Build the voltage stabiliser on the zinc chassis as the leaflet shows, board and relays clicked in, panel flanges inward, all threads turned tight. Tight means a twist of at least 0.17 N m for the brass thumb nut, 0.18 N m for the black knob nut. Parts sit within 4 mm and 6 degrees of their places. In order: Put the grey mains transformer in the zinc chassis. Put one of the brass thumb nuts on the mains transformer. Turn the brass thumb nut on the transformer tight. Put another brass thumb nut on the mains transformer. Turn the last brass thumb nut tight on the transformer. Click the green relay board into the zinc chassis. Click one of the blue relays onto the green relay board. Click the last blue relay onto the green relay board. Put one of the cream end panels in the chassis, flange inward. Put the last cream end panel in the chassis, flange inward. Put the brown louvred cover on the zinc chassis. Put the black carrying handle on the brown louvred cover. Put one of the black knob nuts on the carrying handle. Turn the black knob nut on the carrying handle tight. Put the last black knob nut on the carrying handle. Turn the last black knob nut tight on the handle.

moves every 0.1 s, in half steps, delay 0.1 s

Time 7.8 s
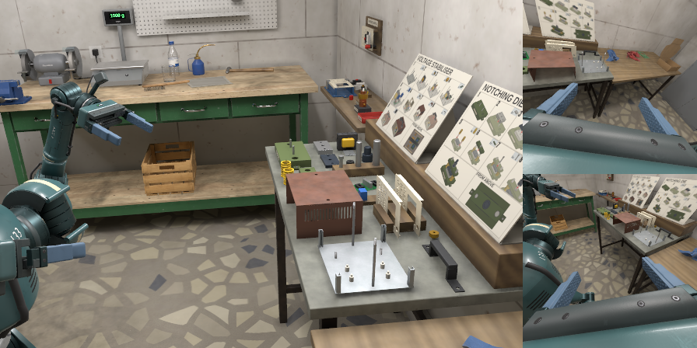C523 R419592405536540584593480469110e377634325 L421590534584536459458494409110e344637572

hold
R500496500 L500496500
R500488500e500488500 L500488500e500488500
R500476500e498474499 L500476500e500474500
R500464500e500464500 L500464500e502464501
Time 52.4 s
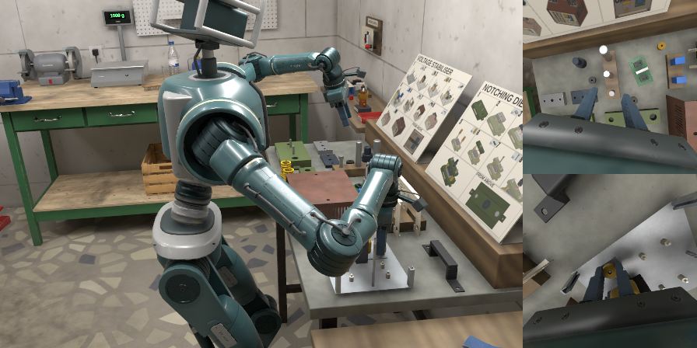C523 R566664514500600500468500405021e528623450 L565621643532594512475520405044e488582680

R501500503500526500500
hold
hold
hold
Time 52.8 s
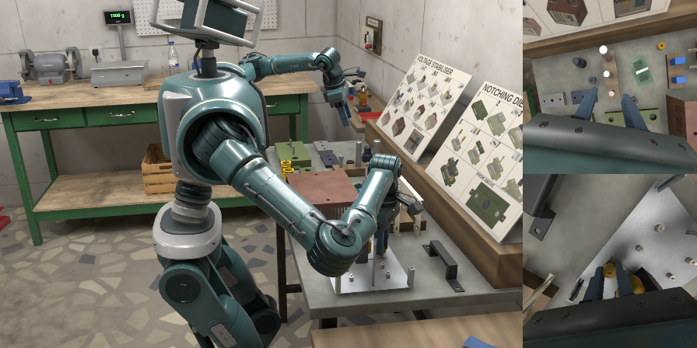C523 R566664514500600500445500417021e528624450 L565621643532594512475520405044e488582680

R500500500
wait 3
R500500500500500500510
R500500500500500500507
hold
hold
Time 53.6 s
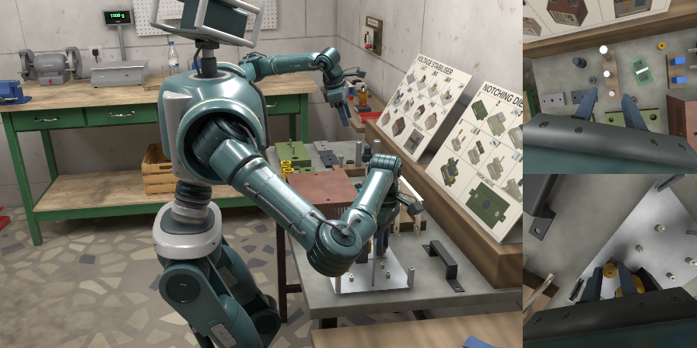C523 R566664514500600500445500416028e528624450 L565621643532594512475520405044e488582680

R500492500500482500500
R502474501500436500500
R502466501500400500500
R500478500500392500500
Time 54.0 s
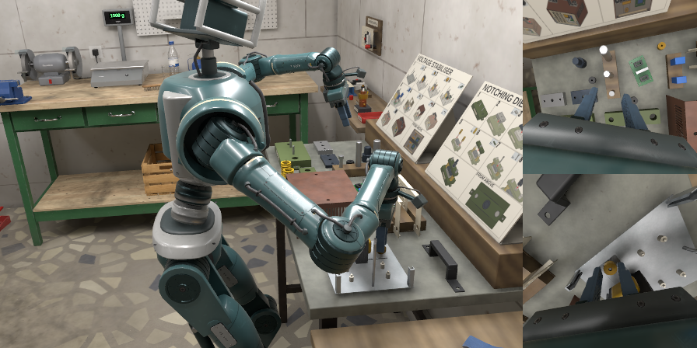C523 R566661514500600500473500404028e529621450 L565621643532594512475520405044e488582680

R499494502500394500500
R499500502500396500500
R500500500500398500500
R501500498500398500500
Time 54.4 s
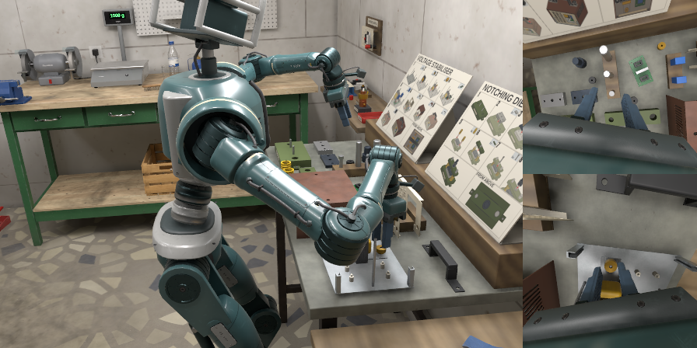C523 R566659514500600500541500409028e531616448 L565621643532594512475520405044e488582680

R500500500500396500500
R500500500499398502500
R500500500499398502500
R500500500502398501500
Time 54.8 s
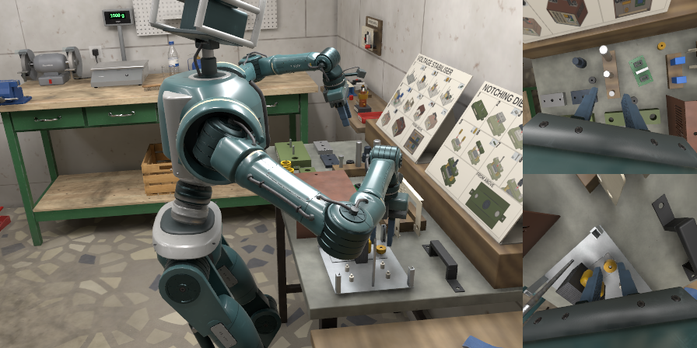C523 R566659514500600500596500472028e532613447 L565621643532594512475520405044e488582680

R500500500502396501500
R500500500500396500500
R500500500500396500500
R500500500500396500500
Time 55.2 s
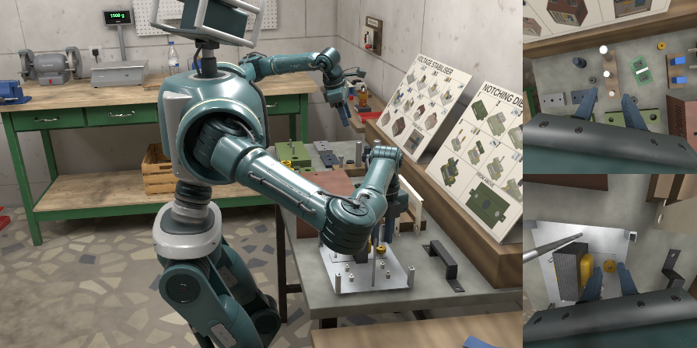C523 R566659514500600500588500547028e533610446 L565621643532594512475520405044e488582680

R500504500500396500500
R500512500500392500500
R500520500500388500500
R498522499500386500500
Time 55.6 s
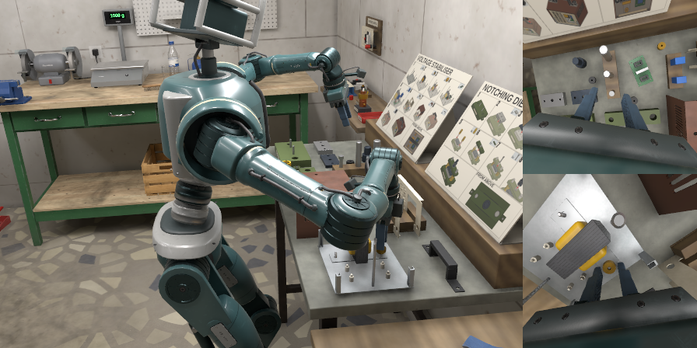C523 R566660514500600500537500593028e533607446 L565621643532594512475520405044e488582680

R500518500500396500500
R501510498500426500500
R500506500500458500488
R500502500500482500500
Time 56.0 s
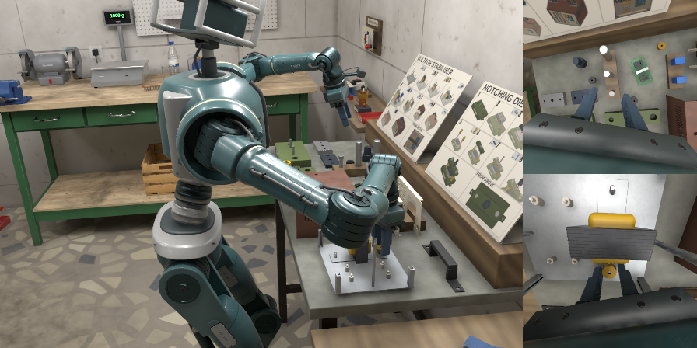C523 R566664514500600500464500593028e534606446 L565621643532594512475520405044e488582680

hold
hold
R499500502500520500500
R499500502500564500492
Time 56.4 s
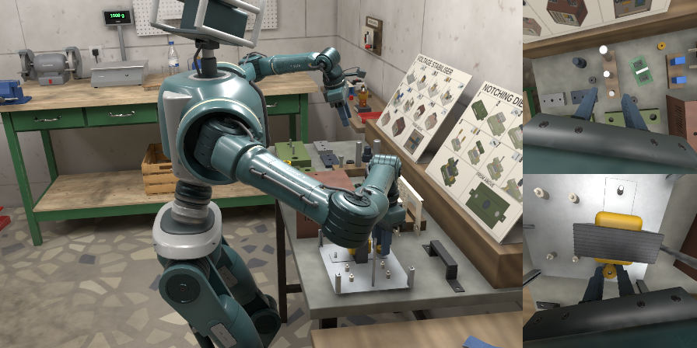C523 R566664514500600500461500592022e534606445 L565621643532594512475520405044e488582680

R499500502500602500500
R499500502500618500500
R499500502500618500500
R499500502500618500500
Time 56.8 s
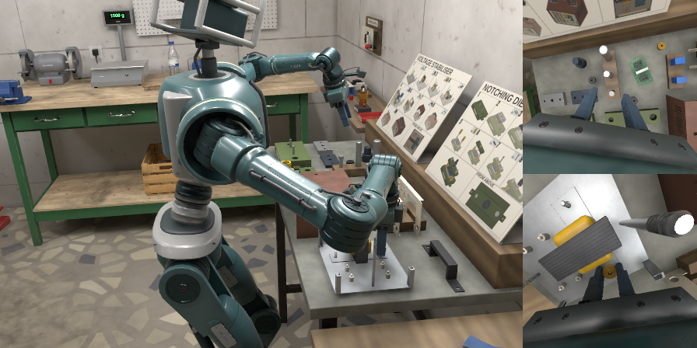C523 R566664514500600500523500597022e533608446 L565621643532594512475520405044e488582680

R499500502500620500500
R499500502500620500500
R499500502500620500500
R499500502500618500500
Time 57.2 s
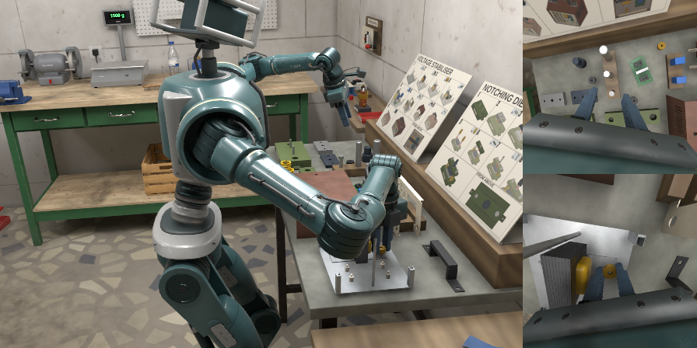C523 R566665514500600500594500534022e532612447 L565621643532594512475520405044e488582680

R499500502500620500500
R499500502501618498500
R499500502501618498500
R499500502500620500500
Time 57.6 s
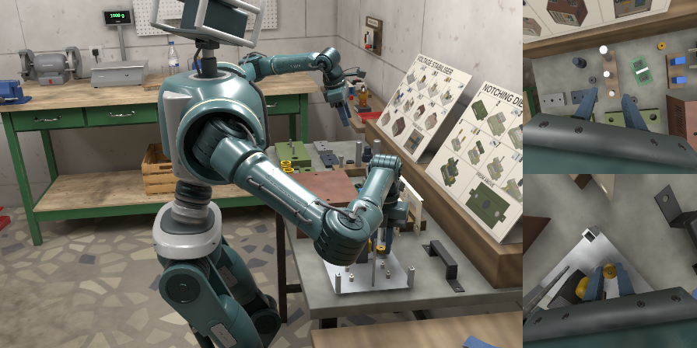C523 R566665514500600500586500449022e531616447 L565621643532594512475520405044e488582680

R499500502500620500500
R499500502500618500500
R499500502500618500500
R499500502501618498500
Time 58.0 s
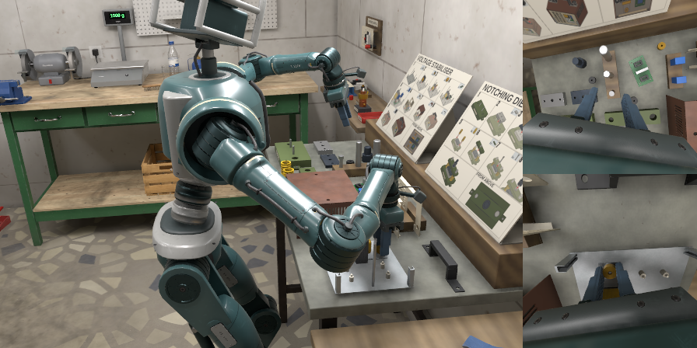C523 R566665514500600500514500401022e529620449 L565621643532594512475520405044e488582680

R498500504501606498500
R498500504500576500500e499504502
R499500502500544500510
R499500502500518500507e504492497
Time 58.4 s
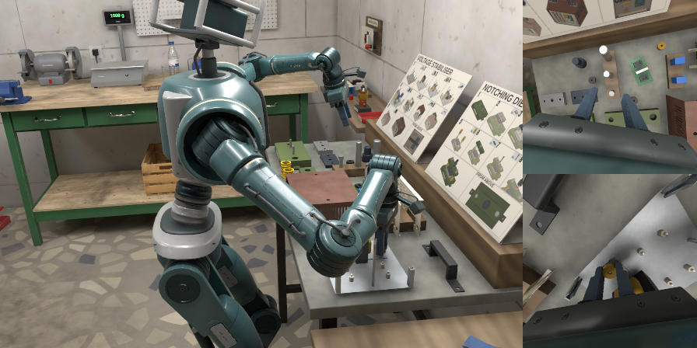C523 R566665514500600500452500412021e528624450 L565621643532594512475520405044e488582680

hold
hold
R501492498500482500500
R500474500500436500500
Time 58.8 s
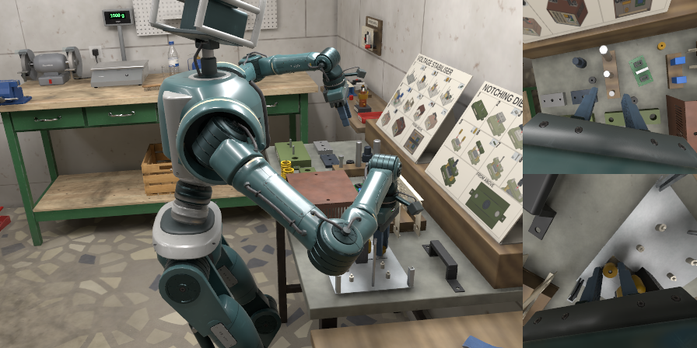C523 R566665514500600500447500415028e528623450 L565621643532594512475520405044e488582680

R500466500499400502500
R500478500499392502500
R500492500500394500500
R500500500502396501500
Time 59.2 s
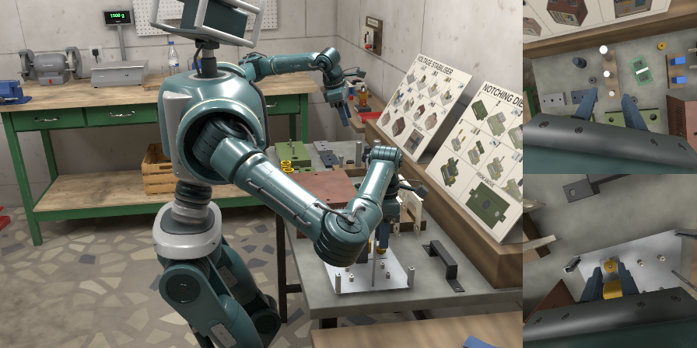C523 R566659514500600500504500400028e531617449 L565621643532594512475520405044e488582680

R500500500500398500500
R500500500500398500500
R500500500500396500500
R500500500500396500500
